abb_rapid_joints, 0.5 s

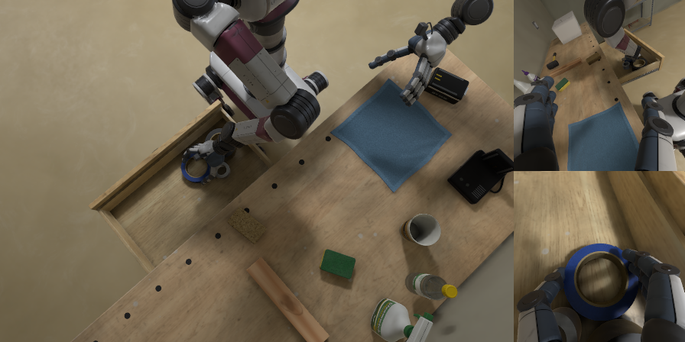R joints 74 -7 -19 108 64 28 138, 191 -481 32, -19 -70 -69, -98 15 13, 94, tips 0 -58 145, 23 42 147, 0 53 147, -23 61 146. L joints 125 40 36 111 20 -35 -52, 462 48 435, -5 -89 -46, -87 26 -42, 126, tips 0 76 145, 23 -74 147, 0 -74 147, -23 -74 147. Torso joints 319. Camera 554 -487 1306, -16 13 -98, 66 75 -1
T_ROB_R: MoveAbsJ [74.1,-6.7,-18.8,108.0,64.3,28.2,137.6], vmax, fine, tool0;
T_ROB_R: g_MoveTo 93.7;
T_ROB_R: Set_thumb [0.0,-58.4,145.0];
T_ROB_R: Set_index [23.0,41.7,146.9];
T_ROB_R: Set_middle [0.0,52.9,146.5];
T_ROB_R: Set_ring [-23.0,61.5,145.8];
T_ROB_L: MoveAbsJ [124.8,39.5,35.6,110.8,19.8,-35.3,-51.7], vmax, fine, tool0;
T_ROB_L: g_MoveTo 126.1;
T_ROB_L: Set_thumb [0.0,75.8,144.9];
T_ROB_L: Set_index [23.0,-74.1,146.5];
T_ROB_L: Set_middle [0.0,-74.1,146.5];
T_ROB_L: Set_ring [-23.0,-74.1,146.5];
Set_torso [318.7];

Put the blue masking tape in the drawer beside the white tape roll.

T_ROB_R: MoveAbsJ [74.0,-6.6,-18.8,108.0,64.1,28.3,137.7], vmax, fine, tool0;
T_ROB_R: g_MoveTo 112.7;
T_ROB_R: Set_thumb [0.0,-70.5,145.0];
T_ROB_R: Set_index [23.0,63.2,146.9];
T_ROB_R: Set_middle [0.0,65.4,146.6];
T_ROB_R: Set_ring [-23.0,74.2,145.6];
